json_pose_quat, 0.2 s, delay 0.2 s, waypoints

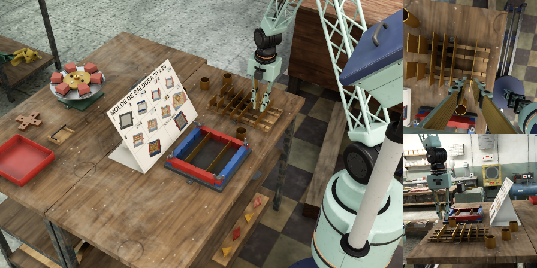R 568 -305 111, 0 2 -100, -100 -1 0, 20. Base. Camera -54 1171 1403, 39 -62 -68, -85 -53 0
{"arm": {"position": [0.568, -0.305, 0.111], "rotation": [0.009, -0.712, 0.702, 0.006], "gripper": 0.020}, "base": [0.000, 0.000, 0.000]}

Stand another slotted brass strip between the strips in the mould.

{"arm": {"position": [0.564, -0.353, 0.091], "rotation": [-0.001, -0.710, 0.704, -0.002]}, "base": [0.000, -0.001, 0.000]}
